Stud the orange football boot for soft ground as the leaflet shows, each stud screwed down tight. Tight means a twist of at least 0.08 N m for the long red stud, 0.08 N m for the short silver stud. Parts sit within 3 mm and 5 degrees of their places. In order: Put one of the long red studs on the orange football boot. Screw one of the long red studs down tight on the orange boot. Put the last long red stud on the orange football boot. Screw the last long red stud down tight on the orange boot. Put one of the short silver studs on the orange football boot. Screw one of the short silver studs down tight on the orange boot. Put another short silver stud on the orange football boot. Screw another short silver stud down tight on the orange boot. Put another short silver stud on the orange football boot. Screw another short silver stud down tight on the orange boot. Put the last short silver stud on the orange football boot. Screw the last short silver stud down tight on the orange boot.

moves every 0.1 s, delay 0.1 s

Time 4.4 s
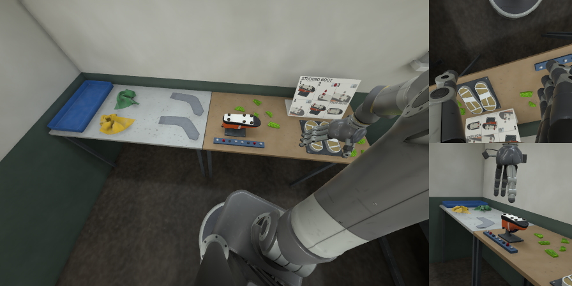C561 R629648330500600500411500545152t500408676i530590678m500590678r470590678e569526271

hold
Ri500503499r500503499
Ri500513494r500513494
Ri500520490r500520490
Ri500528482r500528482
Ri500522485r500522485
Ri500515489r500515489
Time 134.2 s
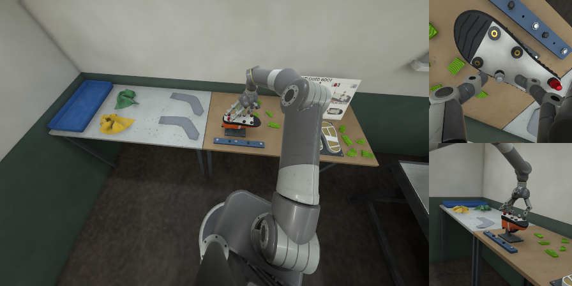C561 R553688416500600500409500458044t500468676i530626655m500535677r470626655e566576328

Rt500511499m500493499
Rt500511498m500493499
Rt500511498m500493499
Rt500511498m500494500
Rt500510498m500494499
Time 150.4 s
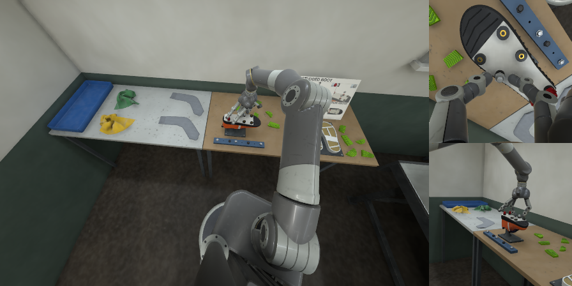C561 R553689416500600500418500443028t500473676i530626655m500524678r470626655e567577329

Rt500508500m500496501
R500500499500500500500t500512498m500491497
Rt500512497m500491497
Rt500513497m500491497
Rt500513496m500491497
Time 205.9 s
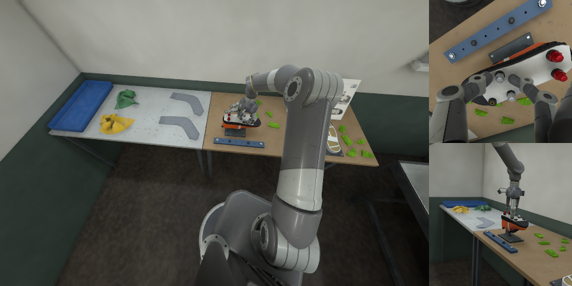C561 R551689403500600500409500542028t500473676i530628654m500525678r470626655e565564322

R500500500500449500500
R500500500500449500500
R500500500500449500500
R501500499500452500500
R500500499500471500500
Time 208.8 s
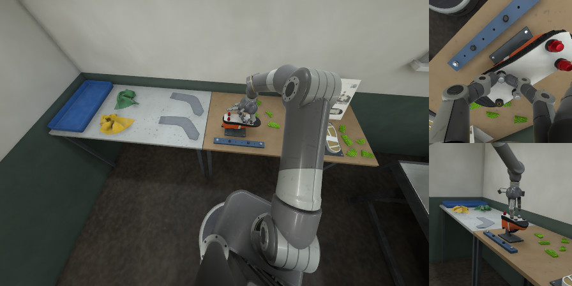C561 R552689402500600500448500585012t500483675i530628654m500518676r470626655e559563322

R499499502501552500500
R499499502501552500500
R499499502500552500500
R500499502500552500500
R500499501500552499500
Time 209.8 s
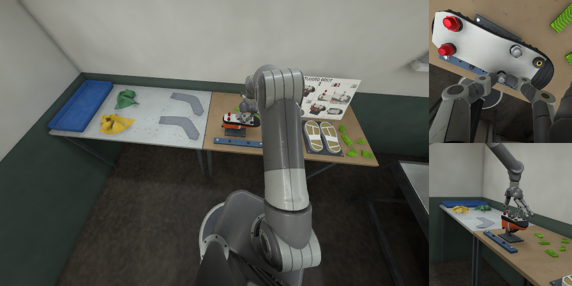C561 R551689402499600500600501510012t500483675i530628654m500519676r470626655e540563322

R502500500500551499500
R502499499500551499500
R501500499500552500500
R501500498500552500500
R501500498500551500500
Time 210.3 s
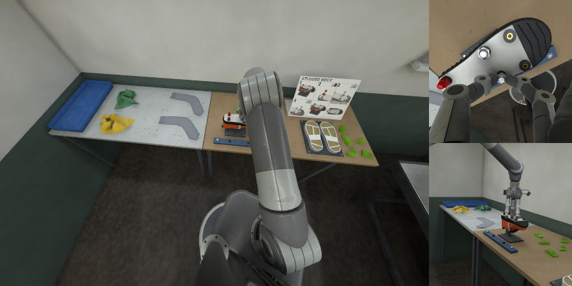C561 R551689403500600500562501421012t500483675i530628654m500519676r470626655e529567322

R501500498499548500500
R501500498499529500500
R500500498500509499500
hold
hold
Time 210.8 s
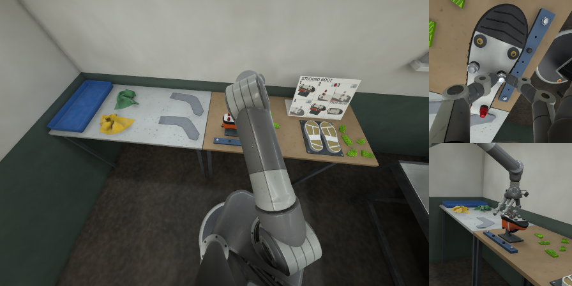C561 R551689403500600500520500402012t500483675i530628654m500519676r470626655e523569322

Rt500492500m500505500
Rt500494499m500504499
Rt500495498m500504499
Rt500493499m500505500
Rt500495501m500503502
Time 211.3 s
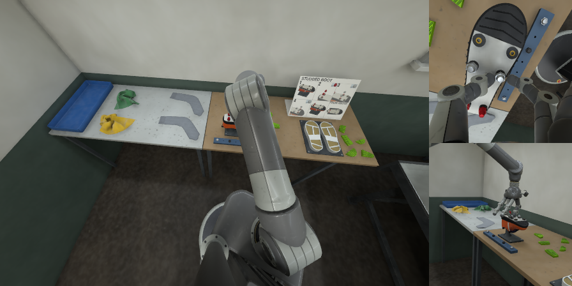C561 R551689402500600500520500402023t500477674i530628654m500523675r470626655e523569322

R501500499m500501502
hold
Rt500500501m500499501
Rm500500501
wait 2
R500500500500478500500
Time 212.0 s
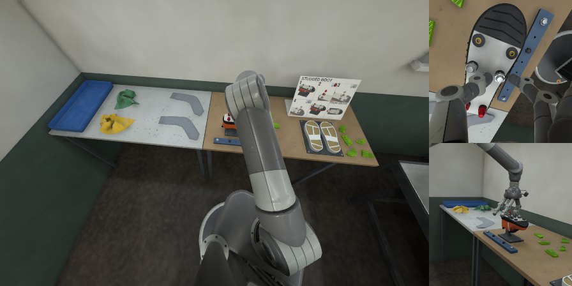C561 R552689402500600500520500402028t500473676i530628654m500525678r470626655e523569322

R500500500500456500500
R501499500500449500500
R501499500500448500500
R500499500500448500500
R500500501500449500500
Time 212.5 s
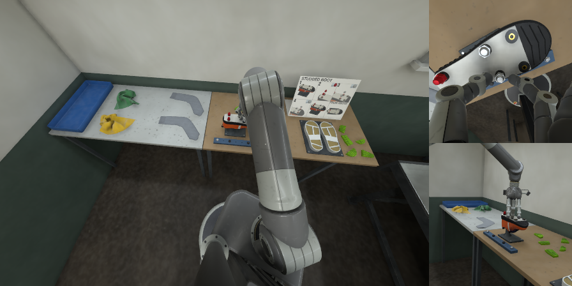C561 R552689402501600500591500460028t500473676i530628654m500525678r470626655e534565322

R500500500499449500500
R500499500499449500500
R500500500500449501500
R500500500500448501500
R501500500500449500500
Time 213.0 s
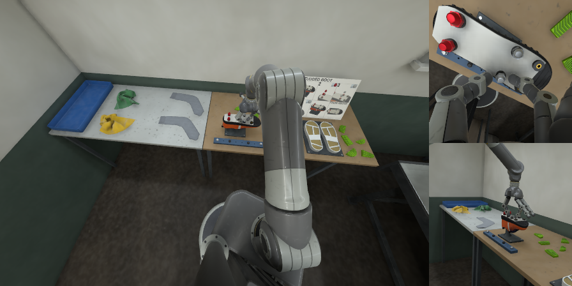C561 R552689402500600500583500556028t500473676i530628654m500525678r470626655e544563322

R500500500500449500500
R500500500500449500500
R500499500500449500500
R500499500500449500500
R500500500499449500500
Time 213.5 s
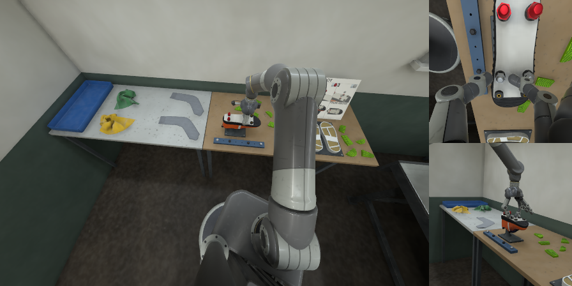C561 R551689403500600501497499600028t500473676i530628654m500525678r470626655e554562322

R500500500499449500500
R500500500500449500500
R500500499500449500500
R499500499500448500500
R500500500500448500500
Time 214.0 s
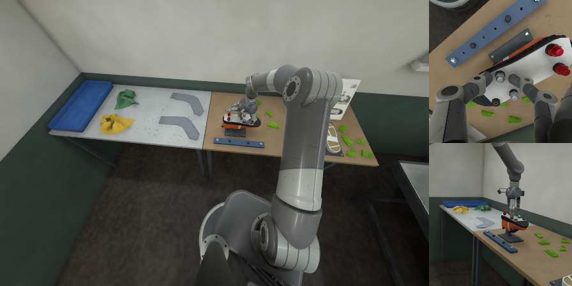C561 R551689403500600500414500551028t500473676i530628654m500525678r470626655e563563322

R500501500499449500500
R500500499499449500500
R500500499500449500500
R500500500500449500500
R501500500500453500500
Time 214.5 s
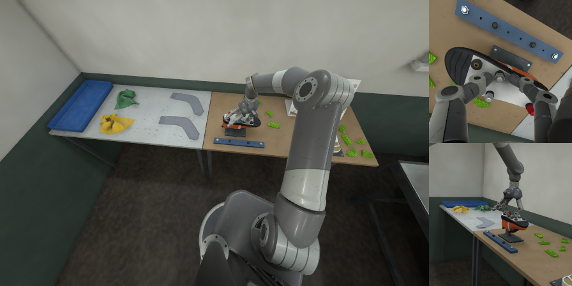C561 R551689402500600500411500455028t500473676i530628654m500525678r470626655e571566322

R501500500500471500500
hold
R499500500500499501500
hold
R501500500500501500500
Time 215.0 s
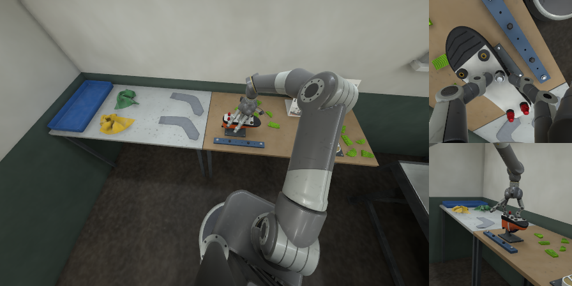C561 R551689402500600500426500433028t500473676i530628654m500525678r470626655e574567322

hold
Rt500507501m500496501
Rt500511498m500491497
Rt500512497m500491497
Rt500513496m500491497
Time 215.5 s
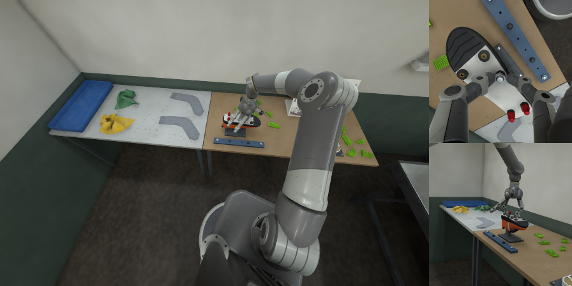C561 R551689402500600500425500433015t500480675i530628654m500518676r470626655e573567322

Rt500513496m500491496
R499499499
hold
Rm500490496
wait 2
R498499499500522500500
R498499499500544500500
R498499499500552500500
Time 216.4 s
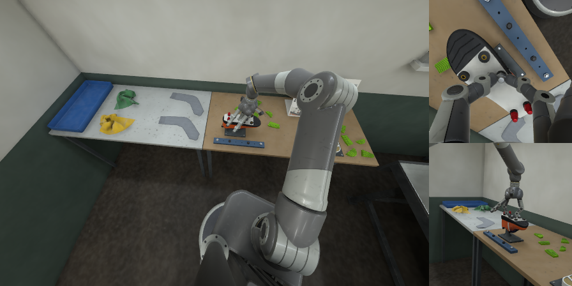C561 R552689403500600500412500452013t500482675i530628654m500518676r470626655e571566322

R498499499500553500500
R498499499500552500500
R498499500500552500500
R498499500500552500500
R498499501500552500500
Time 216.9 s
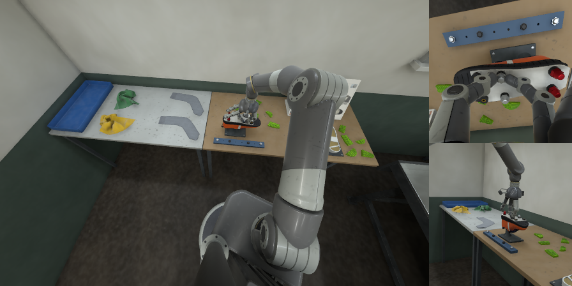C561 R552689402500600500413501549013t500482675i530628654m500518676r470626655e563564322

R498499501501552500500
R498499501501552500500
R499499501500552500500
R499499502500552500500
R500499502501552500500
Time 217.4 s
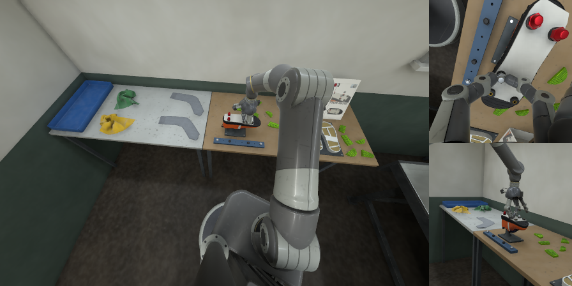C561 R552689402500600499495501600012t500482675i530628654m500518676r470626655e554563322

R500499501501552500500
R500499501501552500500
R501499501500552500500
R501499501500552500500
R501500501500552499500
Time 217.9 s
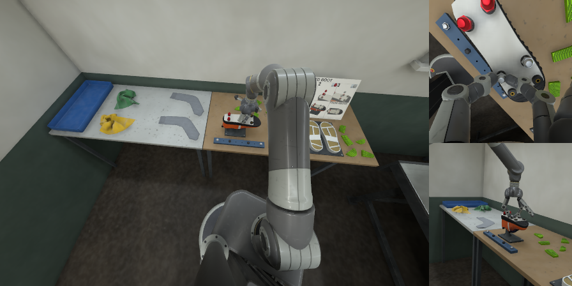C561 R551689402500600500582501557012t500483675i530628654m500519676r470626655e544563322

R501500500500552499500
R501499500500551500500
R502500500500551500500
R502500499500551499500
R501499499500552499500
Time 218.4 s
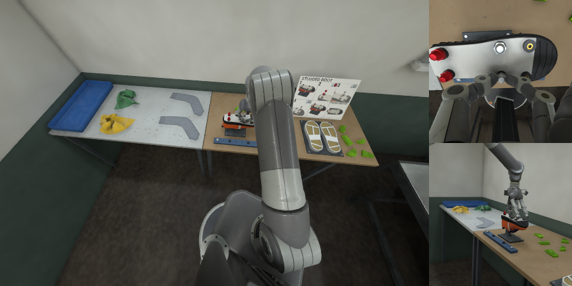C561 R551689402499600500592500461012t500483675i530628654m500519676r470626655e533565322

R501500498500552499500
R501500498500551500500
R501500498500547500500
R500500498500529500500
hold
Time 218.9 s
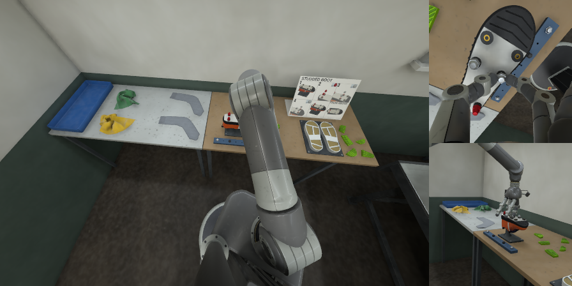C561 R552689403500600500523500403012t500483675i530628654m500519676r470626655e524569322

hold
hold
Rt500493499m500504499
Rt500495498
Rt500495498m500504499
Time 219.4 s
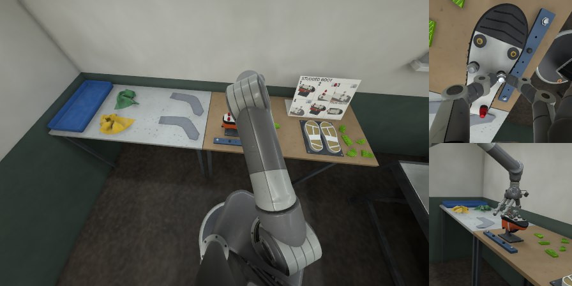C561 R551689402500600500520500402018t500479675i530628654m500520675r470626655e524569322

R500500499500500500500t500493499m500506501
Rt500495501m500503501
Rt500496502m500501502
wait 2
Rm500500501
hold
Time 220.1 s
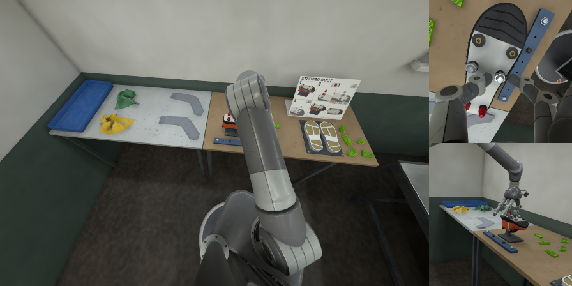C561 R551689402500600500520500402028t500473676i530628654m500525678r470626655e524569322

hold
R500499500500478500500i500498502
R501500500500455500500
R501499500500448500500
R501500500500449500500
R500499500500449500500
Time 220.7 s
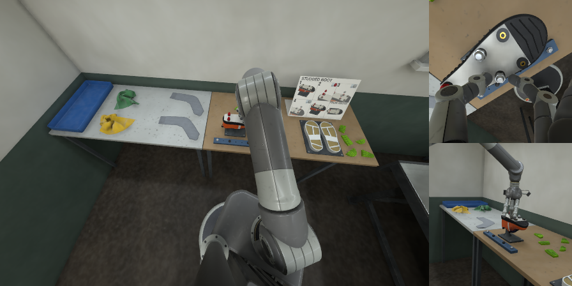C561 R552689402500600500581500442028t500473676i530627655m500525678r470626655e532566322

R500500500500448500500
R500500500500448500500
R500499500500449500500
R500499500500449500500
R500500500500449500500
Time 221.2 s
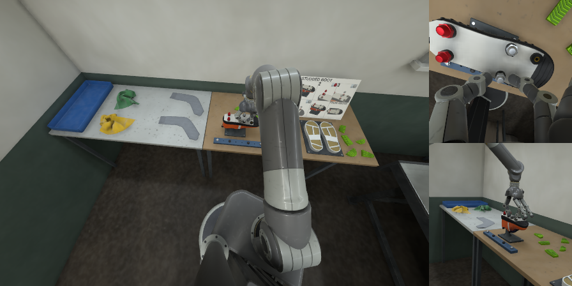C561 R552689403500600500593500538028t500473676i530626655m500525678r470626655e542563322

R501500500500449500500
R500500500499449500500
R500500500499449500500
R500500500500449500500
R500500500500449501500
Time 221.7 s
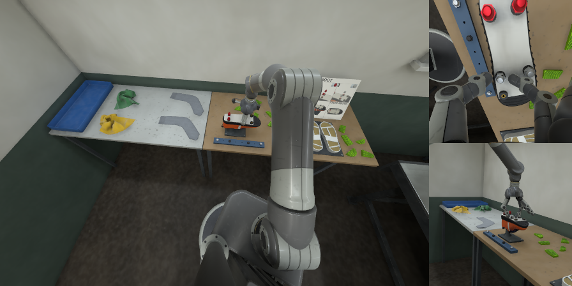C561 R551689403500600500517500598028t500473676i530626655m500525678r470626655e552562322

R500499500500449500500
R500500500500449500500
R499500499500448500500
R500500499500448500500
R500500499499449500500
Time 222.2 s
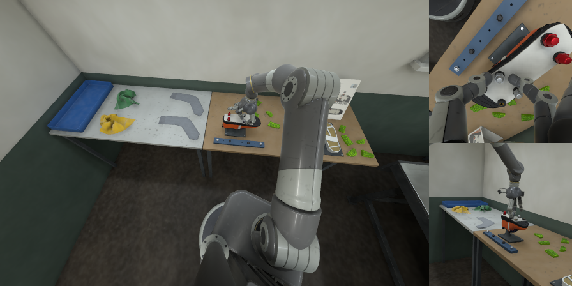C561 R551689403500600501426500567028t500473676i530626655m500525678r470626655e562563322

R500500500499449500500
R500500500500449500500
R501500500500449500500
R501500499500449500500
R500500500500449500500
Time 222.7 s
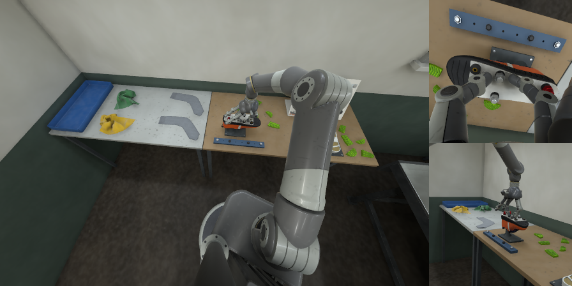C561 R551689402500600500404500473028t500473676i530626655m500525678r470626655e570566322

R500500500500452500500
R500500500500471500500
R500500499500491500500
hold
R500500500
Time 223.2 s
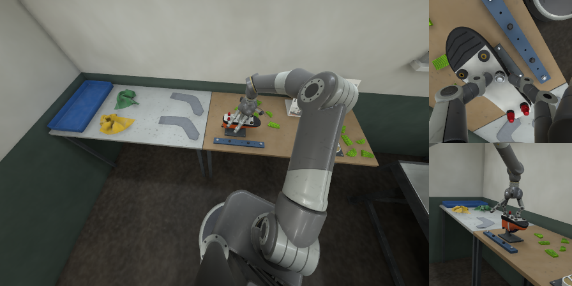C561 R551689402500600500426500433028t500473676i530626655m500525678r470626655e574567322

Rt500509500m500491500
Rt500520496m500485495
Rt500521496m500484495
Rt500521494m500484494
Rt500523492m500484493
Rt500522491m500483493
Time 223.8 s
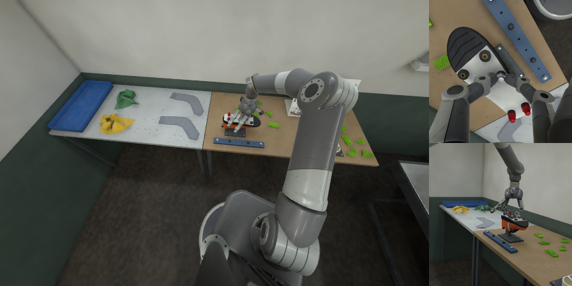C561 R552689403500600500426500433012t500483676i530626655m500518677r470626655e573567322

Rm500482492
Rm500481492
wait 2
R497500498499522501500
R497500498500544501500
R497500498500551500500
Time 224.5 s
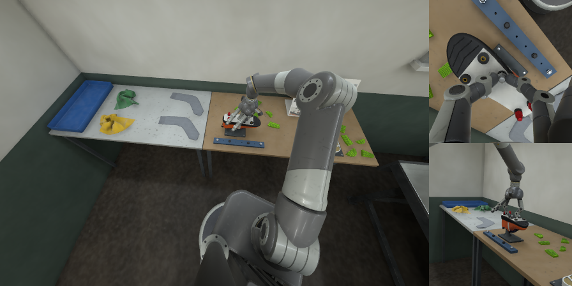C561 R552689403500600500408500461011t500485676i530626655m500520677r470626655e571566322

R496500499500552500500
R496500499500552500500
R496500500500552500500
R496500501500553501500
R497500501500553501500
